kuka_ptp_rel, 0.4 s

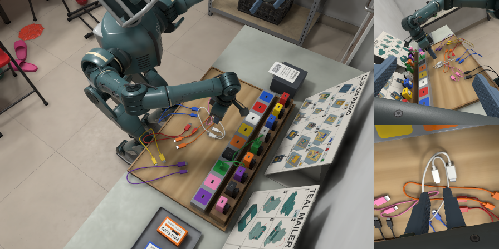R joints 117 22 -107 70 -61 97 41, 520 -132 100, -11 -1 -99, 7 -100 0, 20. L joints 110 59 -86 61 -11 96 -105, 477 287 305, -7 -98 -19, -77 18 -61, 110. Torso joints 205. Base. Camera 774 -768 1081, -29 47 -84, 85 52 0

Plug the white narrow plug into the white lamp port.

R: PTP_REL {A1 -5.74, A2 -4.92, A3 -0.88, A4 -7.65, A5 2.19, A6 3.73, A7 -2.99}
L: PTP_REL {A1 -0.04, A2 0.01, A3 0.00, A4 -0.05, A5 0.01, A6 0.04, A7 -0.04}
